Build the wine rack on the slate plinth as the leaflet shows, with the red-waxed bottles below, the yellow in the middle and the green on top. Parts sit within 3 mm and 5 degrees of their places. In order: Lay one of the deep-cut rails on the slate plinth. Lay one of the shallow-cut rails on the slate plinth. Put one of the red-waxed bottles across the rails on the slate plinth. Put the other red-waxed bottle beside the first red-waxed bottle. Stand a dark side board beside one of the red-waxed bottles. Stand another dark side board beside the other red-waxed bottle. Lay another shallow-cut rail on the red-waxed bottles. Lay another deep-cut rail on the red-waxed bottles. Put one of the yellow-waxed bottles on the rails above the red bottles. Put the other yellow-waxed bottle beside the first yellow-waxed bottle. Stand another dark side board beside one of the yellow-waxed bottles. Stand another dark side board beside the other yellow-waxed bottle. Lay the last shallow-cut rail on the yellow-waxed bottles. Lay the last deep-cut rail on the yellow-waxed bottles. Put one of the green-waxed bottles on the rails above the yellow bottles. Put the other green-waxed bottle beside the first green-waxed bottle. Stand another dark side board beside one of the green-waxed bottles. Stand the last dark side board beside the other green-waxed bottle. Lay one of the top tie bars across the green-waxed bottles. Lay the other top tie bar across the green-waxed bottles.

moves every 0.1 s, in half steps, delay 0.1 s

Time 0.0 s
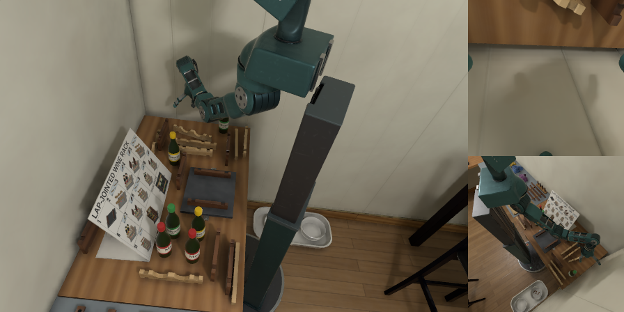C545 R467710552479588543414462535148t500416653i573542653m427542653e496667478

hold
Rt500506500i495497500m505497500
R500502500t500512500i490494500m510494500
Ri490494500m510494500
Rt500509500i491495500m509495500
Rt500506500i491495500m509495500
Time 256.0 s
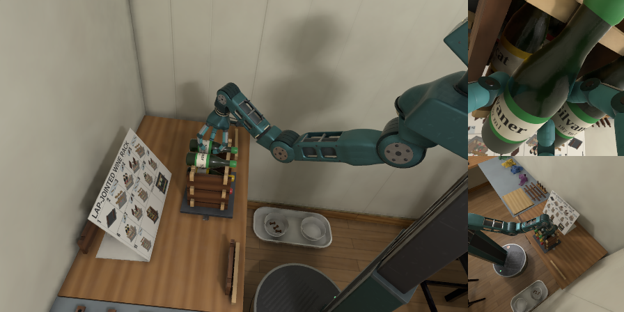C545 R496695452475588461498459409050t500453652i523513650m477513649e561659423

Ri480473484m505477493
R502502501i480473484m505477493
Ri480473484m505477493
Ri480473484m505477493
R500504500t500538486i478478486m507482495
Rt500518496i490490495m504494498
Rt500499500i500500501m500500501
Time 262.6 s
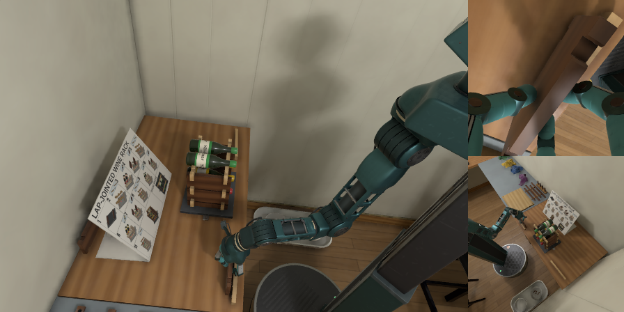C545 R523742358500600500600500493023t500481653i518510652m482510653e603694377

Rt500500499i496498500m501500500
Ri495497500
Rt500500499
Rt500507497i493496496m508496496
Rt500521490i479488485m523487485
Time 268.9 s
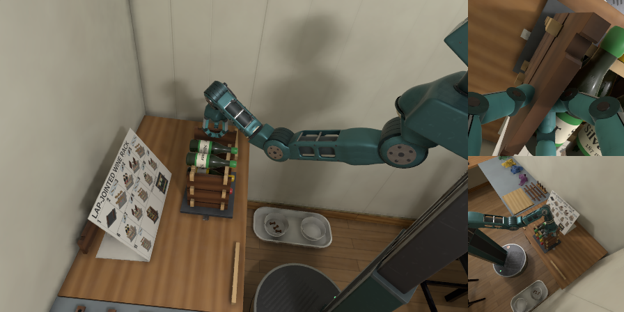C545 R501687465500600499493499400007t500479652i506503648m494504648e554653418

Rt500499500i501500500m499500500
Rt500499500i501501500m499501500
Rt500499500i502501500m498501500
R500504500t500499500i502501500m498501500
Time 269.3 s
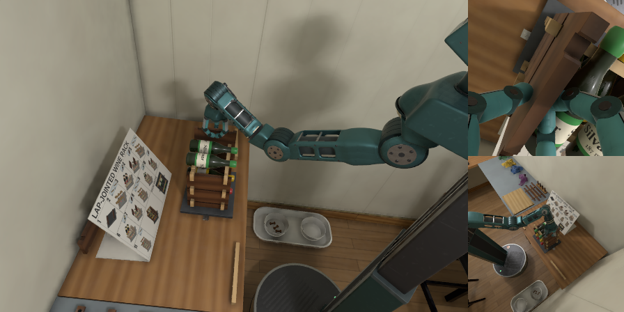C545 R501687464500600499493499400012t500476653i508505649m492505648e554653418

R500500500t500496499i507504501m492504501
R500484500t500490499i517510503m483510503
R500464500499500502500t500490499
R501442498500500504500t500496500m489507503
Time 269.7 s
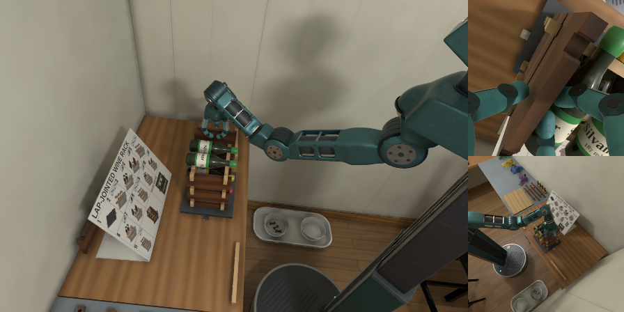C545 R501684464500600498493498400036t500468652i520512651m479512651e553651418

R498430495500504509500t500502501
R496430487499512524500i502501501
R492438476499518542500t500502500
R493452470499522551500
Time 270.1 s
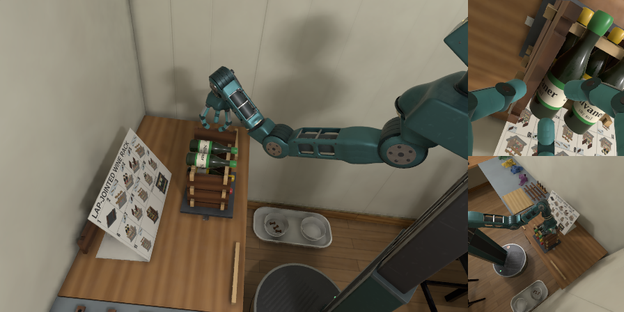C545 R499669461477597500484496401043t500470653i526515652m475515652e554652419

R492460467499524551500
R490466466496524552500
R489470463496524552500
R492472462496524552500
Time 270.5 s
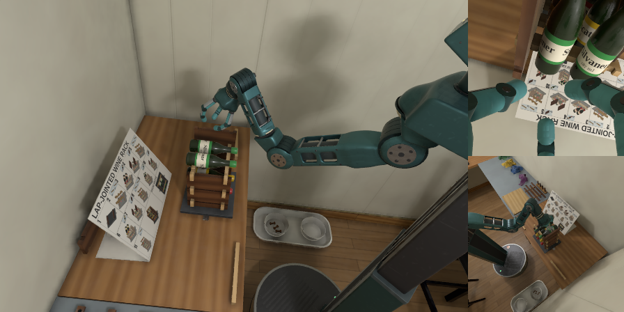C545 R496662455447584504472487405043t500470652i526515652m475515652e559662415

R493472461495526551500
R496470460490526551500
R494468459487526549500
R496468458485526548500
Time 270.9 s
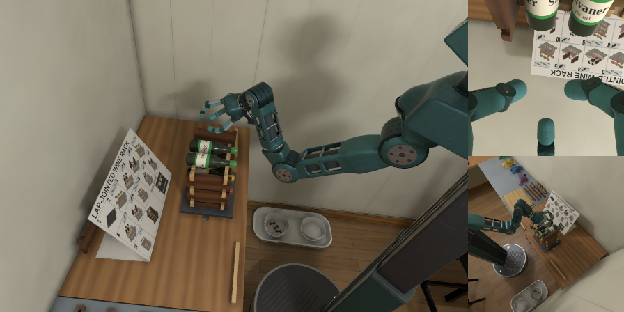C545 R494655446421560513462469413043t500470652i526515652m475515652e565671409

R497468456483528547500
R498466454481528546500
R497464452479528546500
R499464453478528547500
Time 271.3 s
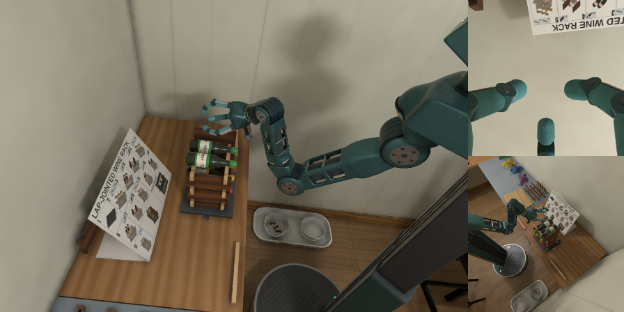C545 R494646436408530526461442429043t500470652i526515652m475515652e568677400

R499464453477526546500
R501462453475526546500
R502460452473526545500
R500462451473526545500
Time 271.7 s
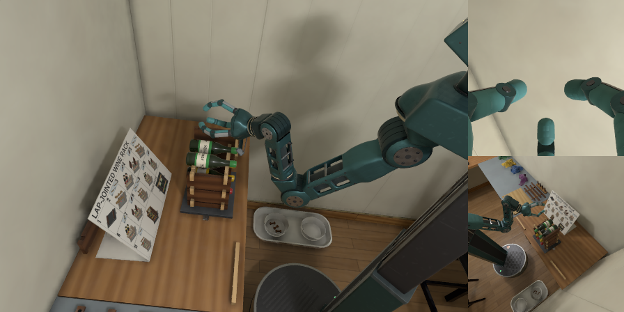C545 R494638427408508539470421446043t500470652i526515652m475515652e569680391

R500460451471526544500
R502460452471526544500
R502460452471524544500
R501462453473522540500
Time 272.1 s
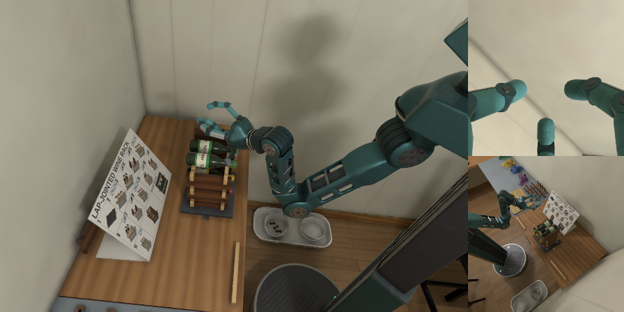C545 R494630417417490555490406468043t500470652i526515652m475515652e568679381

R503464459475520537500
R503472468478516529500
R502480479485512521500
R501488489492506512500
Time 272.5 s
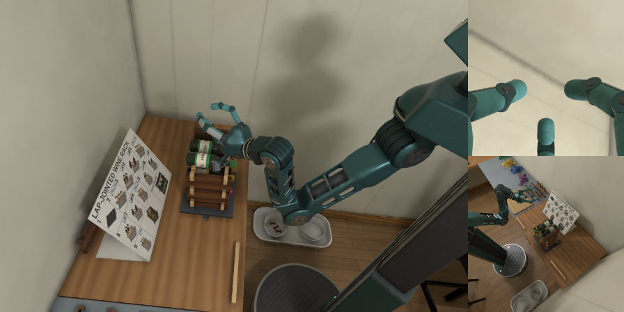C545 R495623411428483567508402483043t500470652i526515652m475515652e565676373

hold
R499502502500500500500
hold
R500500500
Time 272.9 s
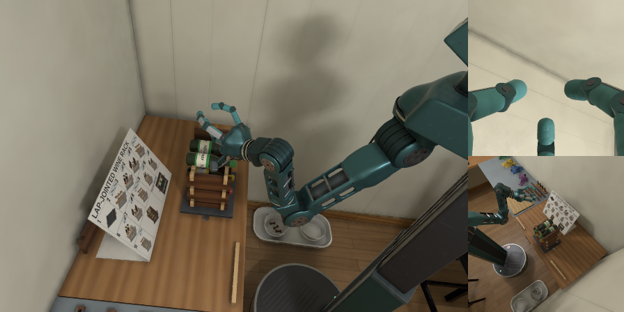C545 R495623410429482568509402484043t500470652i526515652m475515652e565676373

hold
B505500504
B514500510
R498502504 B525500517
B534501523
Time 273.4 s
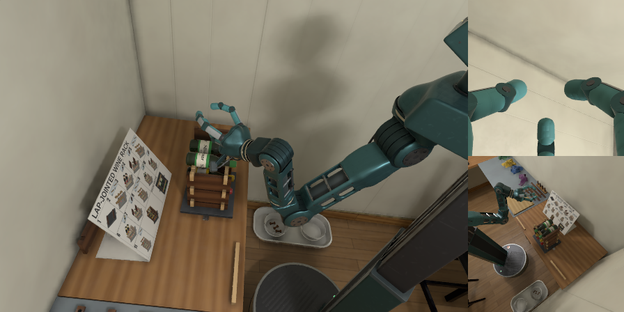C545 R493622409428482567510402484043t500470652i526515652m475515652e561676375

B543501530
R494502504 B551502536
B558502540
B563503543
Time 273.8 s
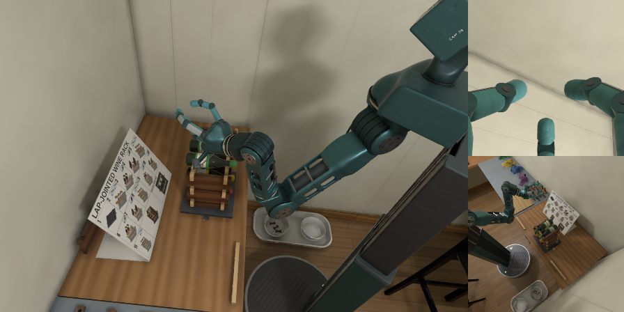C545 R475623410422482560511402485043t500470652i526515652m475515652e546676382

B567503545
R496502500 B570503547
B571503547
B571503548
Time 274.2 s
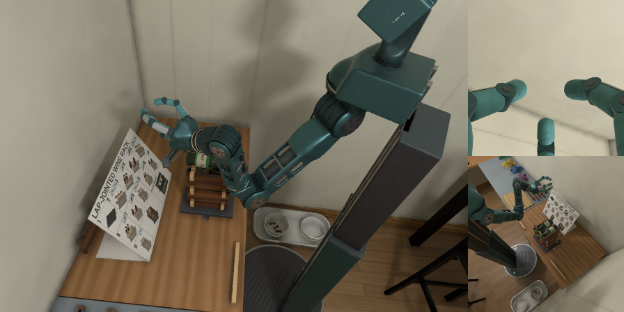C545 R447623407414482547513402487043t500470652i526515652m475515652e524676389

B568503547
B564503544
B559503540
B554502536
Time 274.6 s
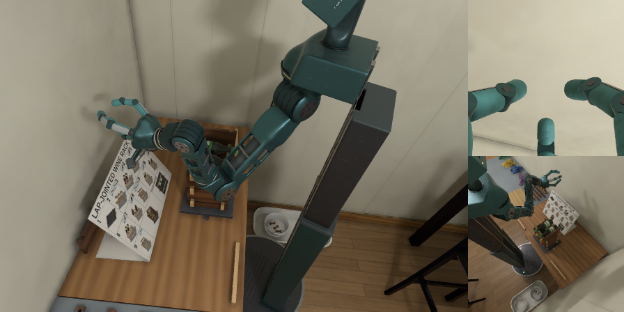C545 R422623401408482535515402489043t500470652i526515652m475515652e502676393

B547502530
R502500501 B537501525
B528501519
B518501511
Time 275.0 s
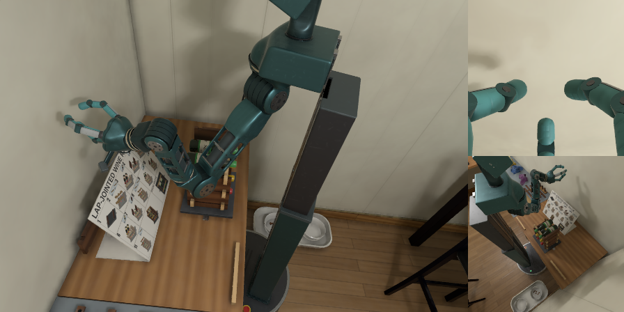C545 R409623397406482529515402490043t500470652i526515652m475515652e488676395

R510496498 B508501505
hold
hold
hold
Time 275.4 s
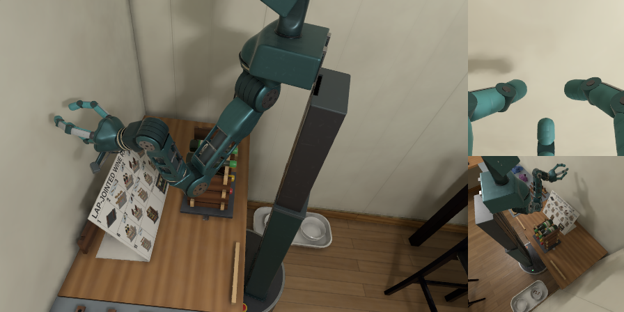C545 R407623396406482527516402490043t500470652i526515652m475515652e486676395

hold
R495502502
hold
hold
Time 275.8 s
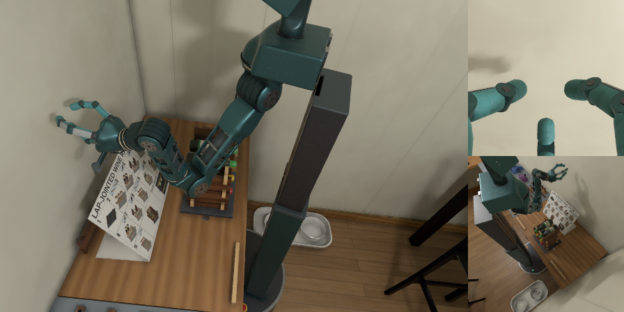C545 R407623396405482527516402490043t500470652i526515652m475515652e486676395

hold
hold
hold
R497504501 B500500500
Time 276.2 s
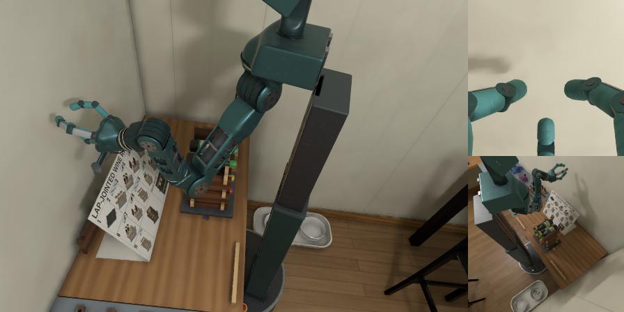C545 R407623396405482527516402490043t500470652i526515652m475515652e486676395

R500514500e500512500
R500528500e498528499
R502540501e500542500
R500550500e504548504
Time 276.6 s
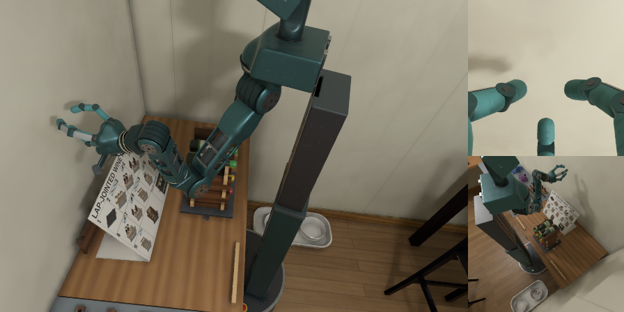C545 R407627396405482527516402490043t500470652i526515652m475515652e487681395

R500552500e506548505
R500546500e504544502
R500538500e498540499
R500540500e498542499
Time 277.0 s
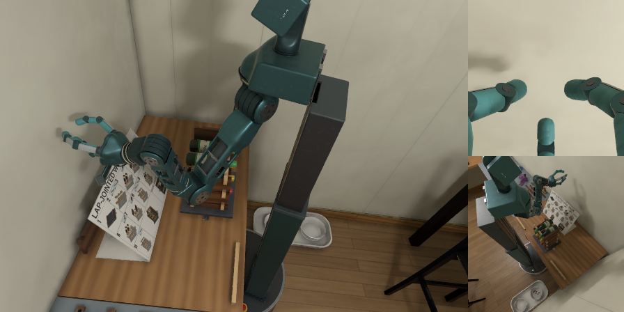C545 R407639396405482527516402490043t500470652i526515652m475515652e488691396

R500542500e498542499
R500542500e500542500
R500540500e498540499
R500536500e495538497
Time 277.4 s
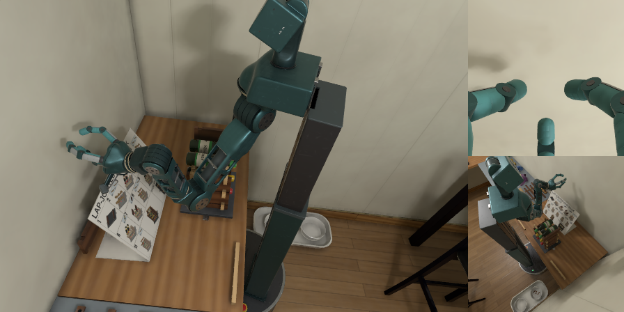C545 R407648396405482527516402490043t500470652i526515652m475515652e488700396

R500524500e492528494
hold
hold
hold
